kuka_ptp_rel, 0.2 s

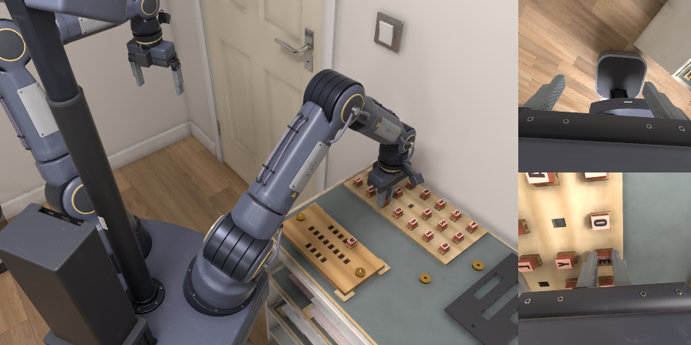R joints 6 44 -28 83 1 47 93, 498 -413 39, 0 0 -100, -87 50 0, 19. L joints -17 9 2 91 -19 87 21, 405 186 332, 0 0 -100, 0 -100 0, 110. Torso joints 503. Base. Camera -423 -508 984, 65 33 -68, 41 -91 -5

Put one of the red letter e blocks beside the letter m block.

R: PTP_REL {A1 -0.51, A2 -0.94, A3 -0.28, A4 0.09, A5 -0.23, A6 0.90, A7 0.12}
R: GRIP(0.0)
